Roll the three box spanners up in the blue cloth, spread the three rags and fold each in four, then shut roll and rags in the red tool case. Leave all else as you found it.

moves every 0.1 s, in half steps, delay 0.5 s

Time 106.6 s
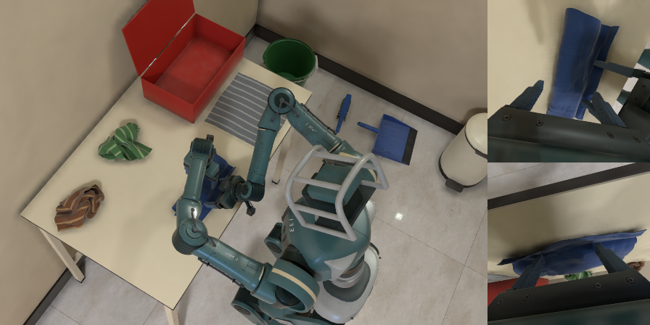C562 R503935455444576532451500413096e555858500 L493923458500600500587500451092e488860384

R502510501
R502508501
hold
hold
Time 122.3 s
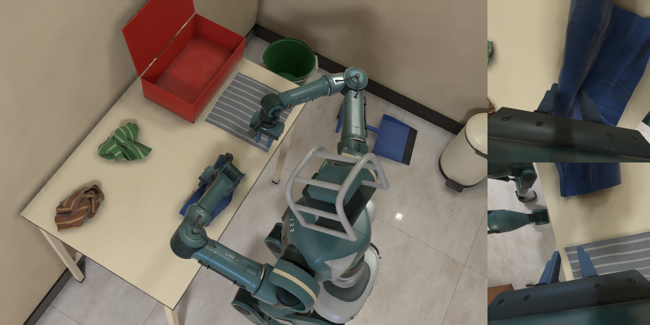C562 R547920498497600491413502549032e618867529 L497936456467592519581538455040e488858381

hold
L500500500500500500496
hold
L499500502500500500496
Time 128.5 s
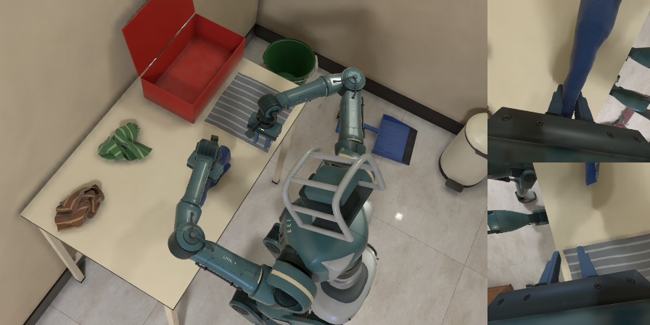C562 R544920497497600491413502549032e615868529 L495915453495600503587506451019e486854378

B506507500
B506506500
B506506500
B505506500
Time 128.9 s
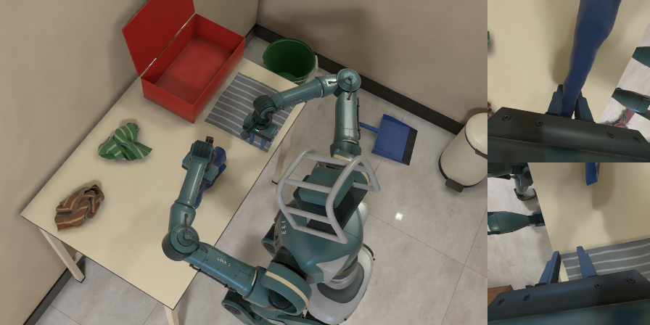C562 R540920496497600491413502549032e611868527 L490915452495600503587506451019e482854377

B504505500
B503504500
B503503500
hold
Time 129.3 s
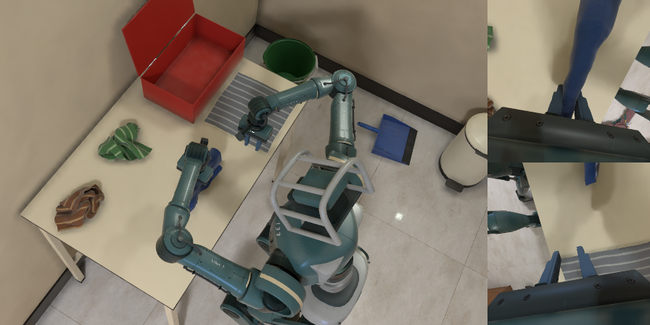C562 R536920494497600491413502549032e607868526 L486915451495600503587506451019e478854376

hold
B500501500
B502502500
B503503500
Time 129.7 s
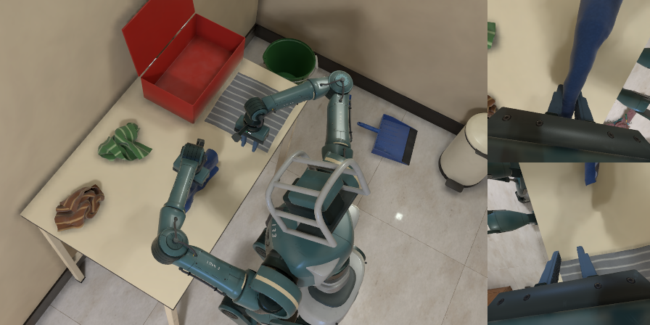C562 R534920493497600491413502549032e605868525 L484915450495600503587506451019e475854375

B504504500
B504505500
B505506500
B506507500
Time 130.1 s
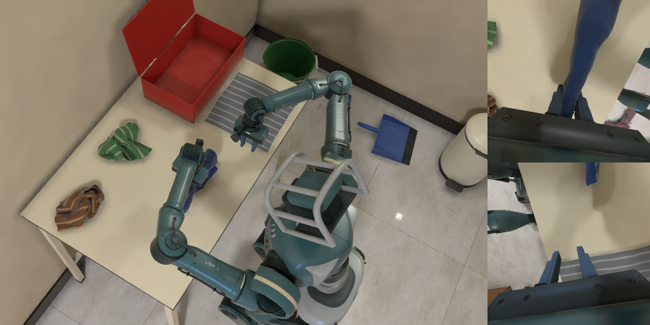C562 R533920493497600491413502549032e604868525 L483915450495600503587506451019e475854374

B507507500
B507507500
B506508500
B506508500
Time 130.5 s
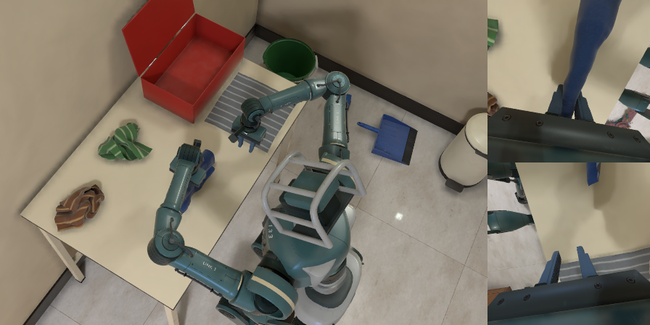C562 R531920492497600491413502549032e602868524 L481915449495600503587506451019e473854374

B506507500
B506506500
B505506500
B505505500
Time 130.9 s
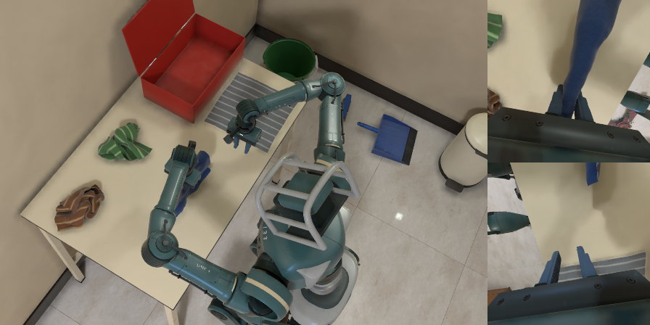C562 R527920491497600491413502549032e598868523 L477915447495600503587506451019e469854372

B504504500
L502498501 B503503500
B502503500
hold
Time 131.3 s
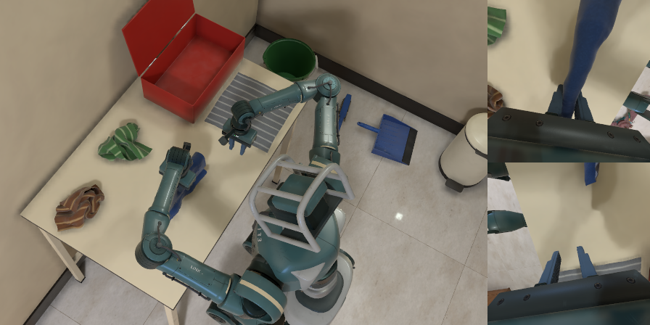C562 R523920489497600491413502549032e594868521 L473915446495600503587506451019e465854371

hold
B501501500
B502502500
B503504500
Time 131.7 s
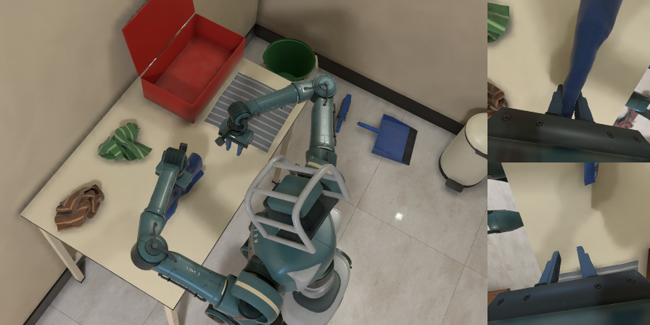C562 R520920489497600491413502549032e591868520 L470915445495600503587506451019e462854370

B504505500
B505506500
B506506500
B507507500
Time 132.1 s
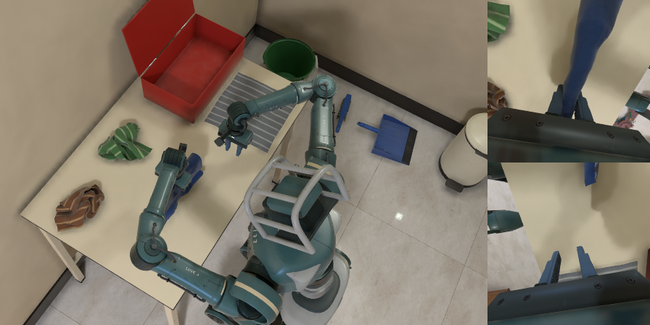C562 R520920488497600491413502549032e591868520 L470915445495600503587506451019e462854370

B507507500
B506508500
B506508500
B506507500
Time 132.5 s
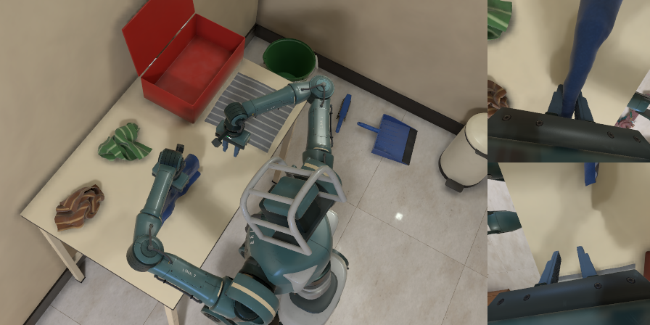C562 R517920487497600491413502549032e588868519 L467915444495600503587506451019e459854369

B506507500
B506506500
B505506500
B504505500
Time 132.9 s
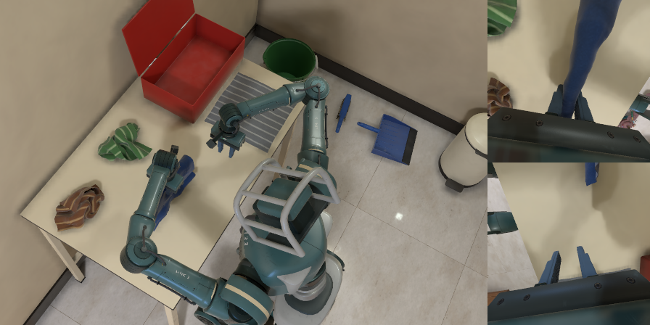C562 R513920486497600491413502549032e584868518 L463915443495600503587506451019e455854368

B503504500
B503502500
B502501500
hold
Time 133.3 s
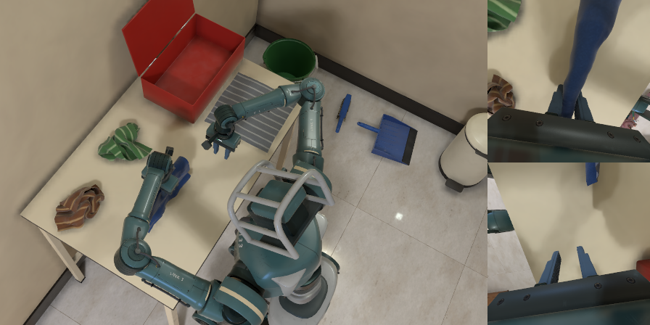C562 R509920484497600491413502549032e580868516 L459915441495600503587506451019e451854366

B501502500
B502503500
hold
hold
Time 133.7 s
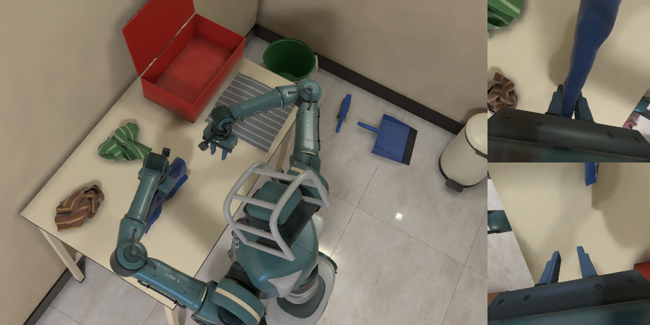C562 R507920484497600491413502549032e578868515 L457915440495600503587506451019e449854365

hold
hold
hold
hold
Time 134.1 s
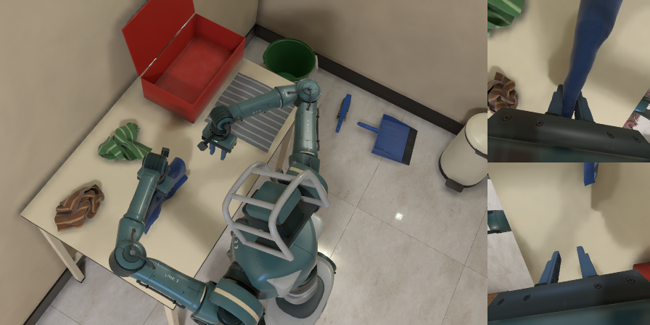C562 R506920483497600491413502549032e577868515 L456915440495600503587506451019e448854365

hold
hold
hold
hold
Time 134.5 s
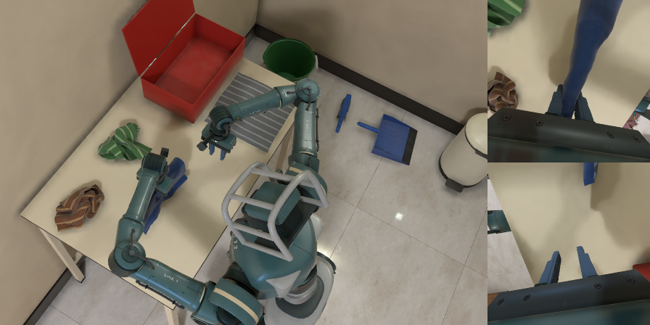C562 R506920483497600491413502549032e577868515 L456915440495600503587506451019e448854365

hold
hold
L480498494498500499500
L457498489499500497500
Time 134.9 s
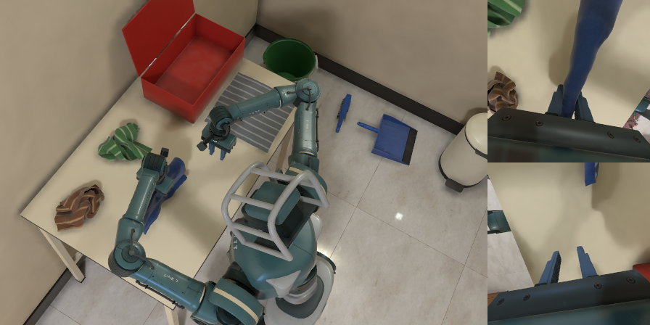C562 R506920483497600491413502549032e577868515 L456915440495600503587506451019e448854365

L448500485499500497500
L450500484498500496500
L451498487
L451498487498500499500
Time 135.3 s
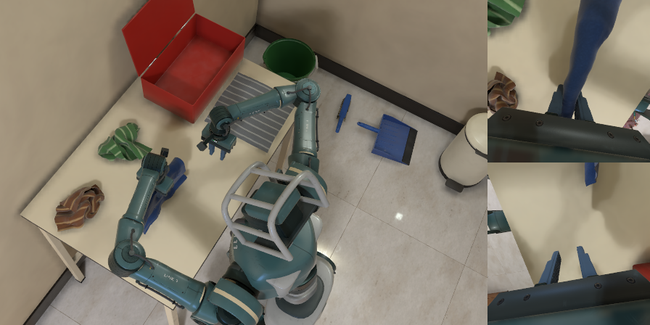C562 R506920483497600491413502549032e577868515 L456915440495600503587506451019e448854365

L452498485498500499500
L452498485499500497500
L451498487499500497500
L451498487497500498500
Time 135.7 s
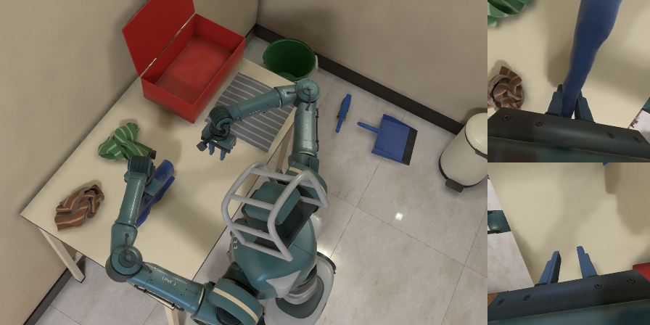C562 R506920483497600491413502549032e577868515 L446915437498600501587503451019e446856362

L451498487497500498500
L451498487
L452498485499500497500
L452498485498500496500
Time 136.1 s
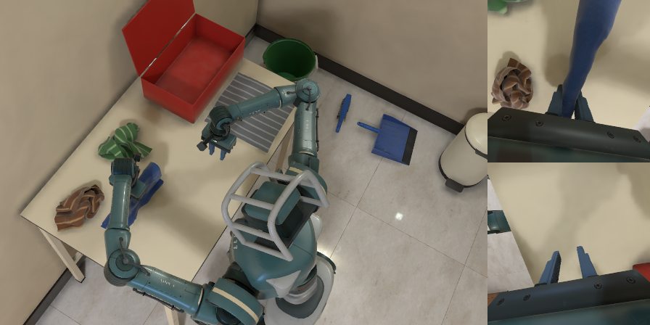C562 R506920483497600491413502549032e577868515 L435915434500600500587500451019e445858360

L451498487
L456498488498500499500
L472498491
hold
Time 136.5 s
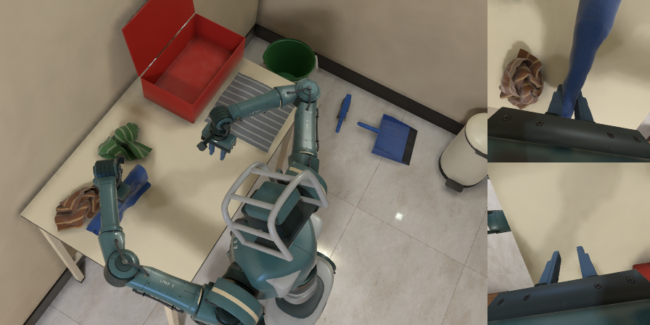C562 R506920483497600491413502549032e577868515 L424915431502600499587498451019e444860360

hold
hold
hold
hold
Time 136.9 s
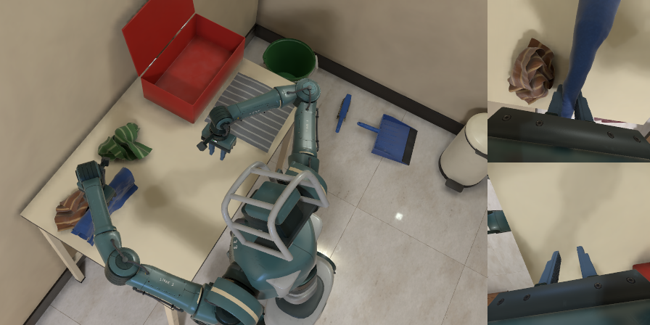C562 R506920483497600491413502549032e577868515 L414915428504600498587495451019e444862362

hold
hold
hold
hold
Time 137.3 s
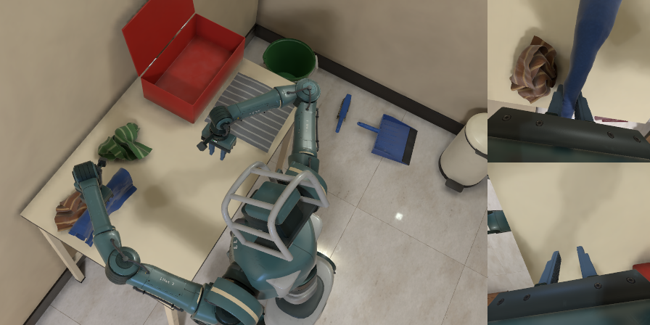C562 R506920483497600491413502549032e577868515 L412916428504600497587495451019e444863363

hold
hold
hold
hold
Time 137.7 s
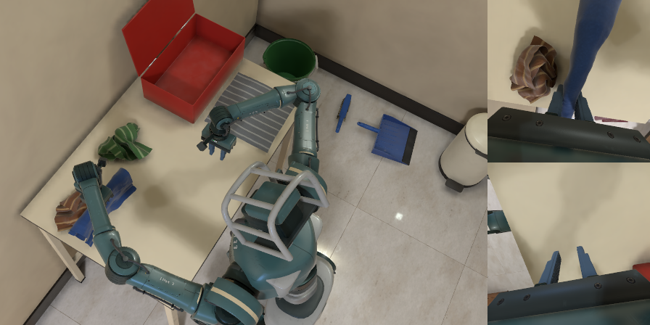C562 R506920483497600491413502549032e577868515 L412915428504600497587495451019e444863363

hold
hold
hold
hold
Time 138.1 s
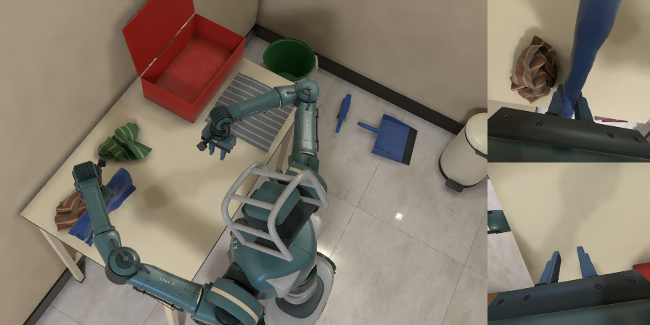C562 R506920483497600491413502549032e577868515 L412915428504600497587495451019e444863363

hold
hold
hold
L498506503
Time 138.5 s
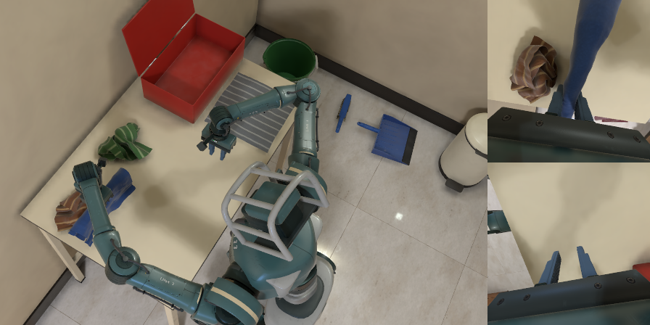C562 R506920483497600491413502549032e577868515 L412915428504600497587495451019e444863363

L494516506
L495520504
L497518501499500497500
L504514498498500496500
L509512497496500495500
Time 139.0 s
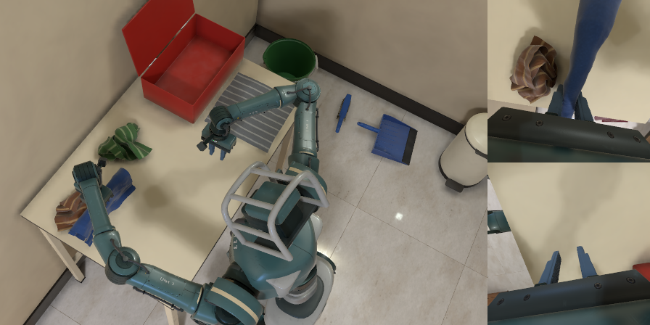C562 R506920483497600491413502549032e577868515 L412916428504600498587495451019e444863363

L513510494497502493500
L513512492497500493500
L513512492497500493500
L512510493495500492500
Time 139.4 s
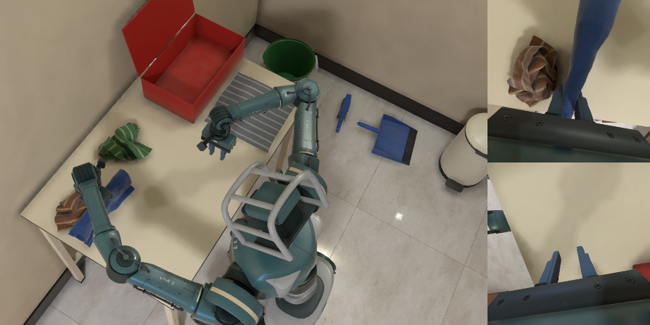C562 R506920483497600491413502549032e577868515 L412920428506600497587494451019e444865364

L512510493495500492500
L513510494495500490500
L512510493493500488500
L512512493493500488500
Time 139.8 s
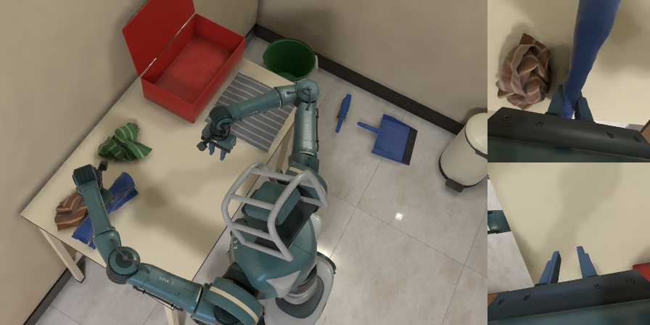C562 R506920483497600491413502549032e577868515 L414923427510599494586489451019e444867364

L513512494493500488500
L512510493493500488500
L512510493493500488500
L510510495493500488500
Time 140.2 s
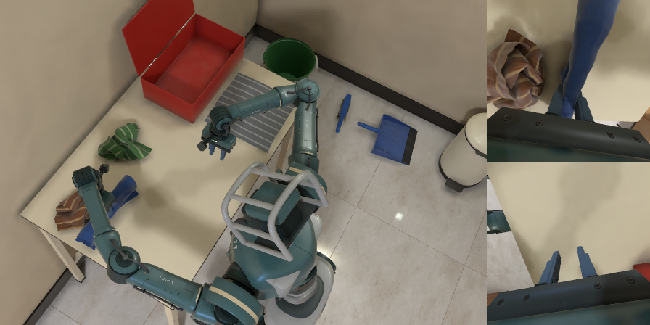C562 R506920483497600491413502549032e577868515 L417926426517598491585480452019e444869365

L510508495493500488500
L510508495494500491500
L509508494494500491500
L508508495494500491500
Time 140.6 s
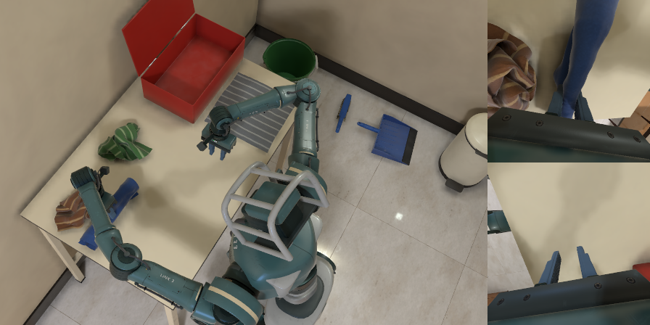C562 R506920483497600491413502549032e577868515 L419929424526595486583470453019e445872368

L506504499497500493500
L501500498
hold
hold
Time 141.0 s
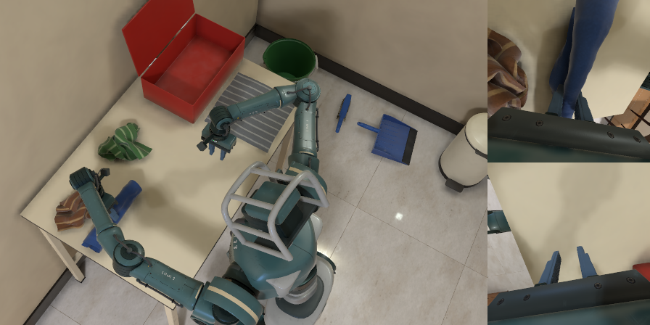C562 R506920483497600491413502549032e577868515 L422931423534592481580462455019e446875372

hold
hold
hold
L500500500
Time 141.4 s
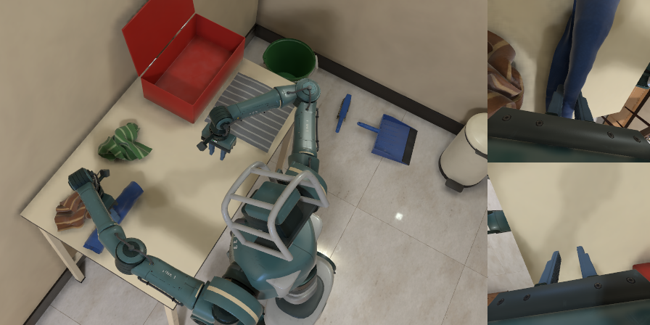C562 R506920483497600491413502549032e577868515 L423932422537591479579457455019e447877374

L501502498
L501504498
L500504500
L502504501
L503504499
L501504498
L501504498
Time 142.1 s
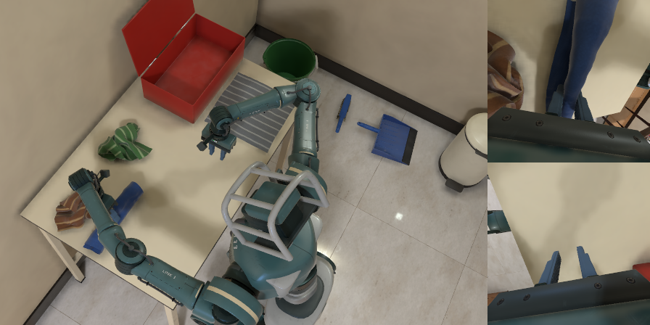C562 R506920483497600491413502549032e577868515 L423932422537591479579458455019e447877374

L501504498
L501504498
L503504499
L503504499
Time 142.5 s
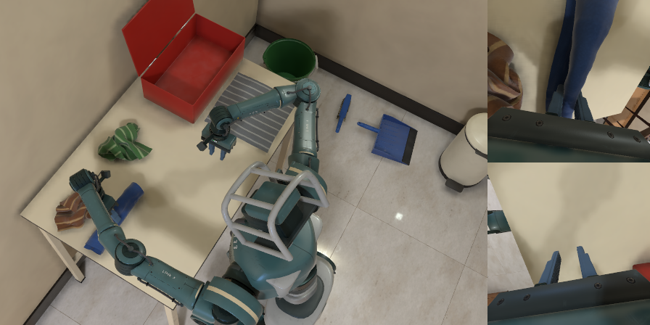C562 R506920483497600491413502549032e577868515 L423934422537591479579458455019e446877373

L501504498
L501504498
L503504499
L502504501
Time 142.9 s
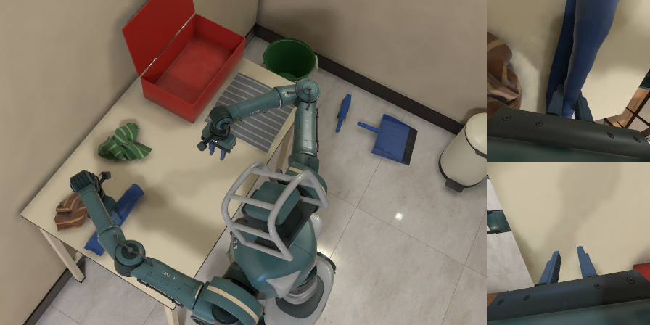C562 R506920483497600491413502549032e577868515 L423935422537591479579458455019e446878373

hold
L500500500
hold
hold
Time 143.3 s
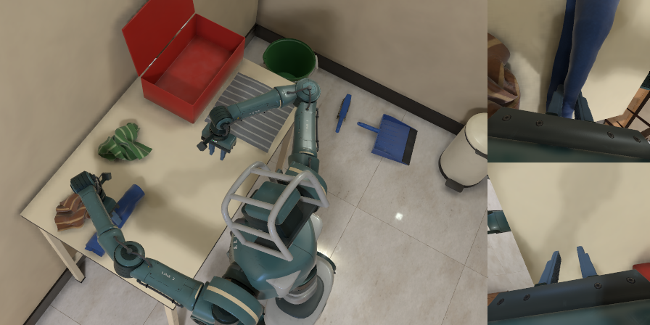C562 R506920483497600491413502549032e577868515 L423936422537591479579458455019e446878372

L500500500500500500510
L499500502500500500512
L499498502
L499498502500500500507
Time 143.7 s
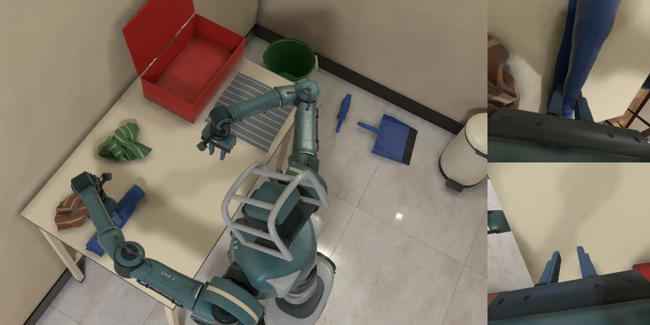C562 R506920483497600491413502549032e577868515 L424937422537591479579458455019e446879372

L497498501
L497496501500500500505
hold
L499498502
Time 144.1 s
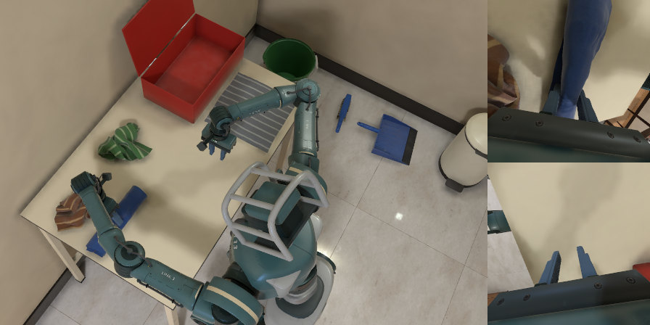C562 R506920483497600491413502549032e577868515 L424937422537591479579458455032e446879372

hold
hold
hold
L497494501499500502500
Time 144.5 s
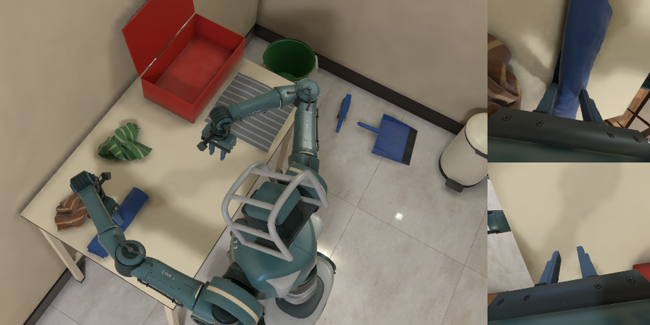C562 R506920483497600491413502549032e577868515 L423936422537591479579458455042e446879373

L494488501501500503500
L493486503
L492486502501500503500
L492484505
L493484503502500504500
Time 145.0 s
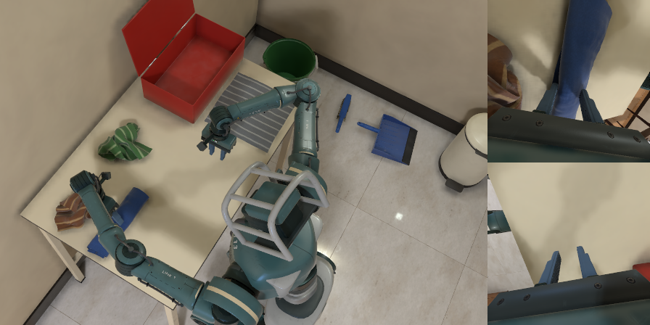C562 R506920483497600491413502549032e577868515 L423936422537591479579458455042e447879373

L493484503503500507500
L493480503505500508500
L495478504506500509500
L493476503507500512500
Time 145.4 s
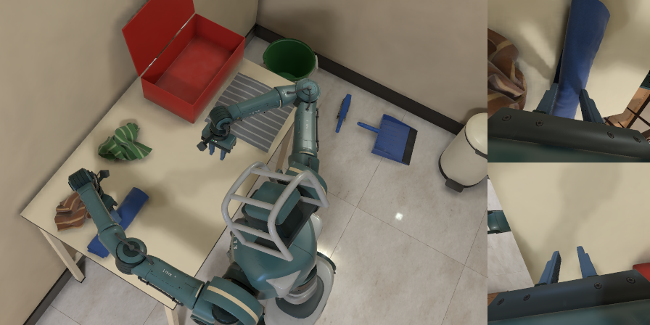C562 R506920483497600491413502549032e577868515 L421933423535591480580459455042e447877374

L495474504507500512500
L495472504507500512500
L497470501509500515500e491464466
L497468501510500518500
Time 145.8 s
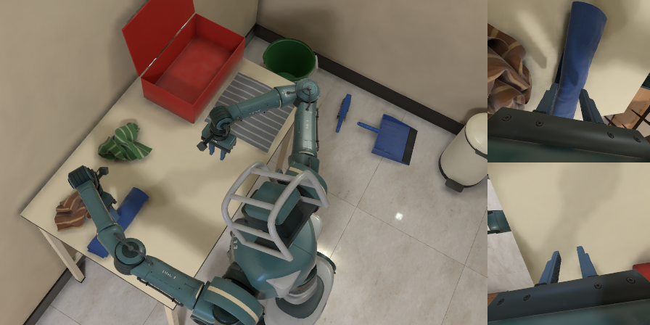C562 R506920483497600491413502549032e577868515 L420929424531594482581465454042e447874373

L500468500511500519500
L500470500511500517500
L500480500505500510500
L500492500502500504500
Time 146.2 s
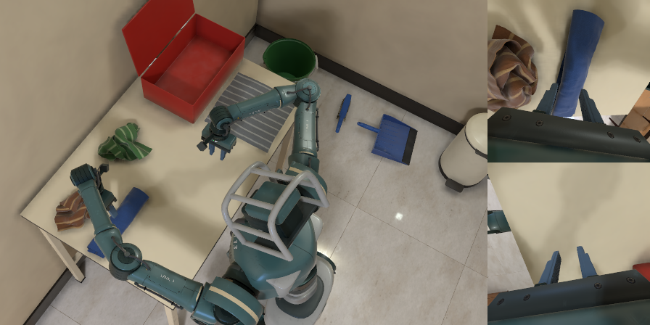C562 R506920483497600491413502549032e577868515 L419923424521597487584475452042e445869368

L500500500
hold
R494500498 L499502502502502501500
R463496495498508503500 L489504498507508504500
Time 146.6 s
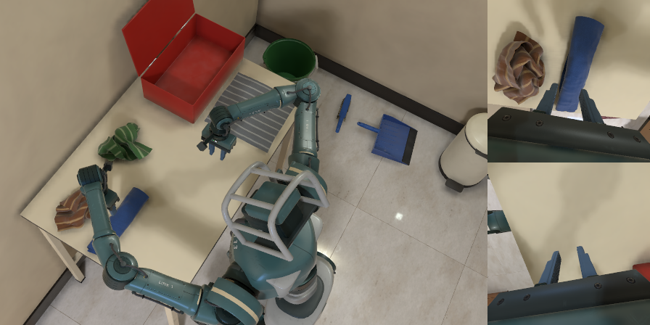C562 R506920483497600491413502549032e577868515 L419916424508600495587491451042e443862359

R427492491495514504500 L480504494512514510500
R409492489494516506500 L476504494517516514500
R408492488494518506500 L476504496519516515500
R411492490494518506500 L477504495517518514500
